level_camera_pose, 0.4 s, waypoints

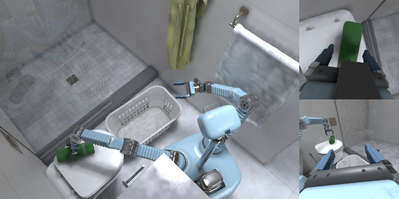R 191 1534 937, -99 7 -7, -7 -5 100, 94. L -509 1653 557, -41 91 -12, -29 0 96, 94. Camera 2301, 0 87 49, 100 0 0
R548883484401507493493495600094 L373913389459591488471500596094

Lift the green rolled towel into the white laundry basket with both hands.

L363928388459591488471500596094
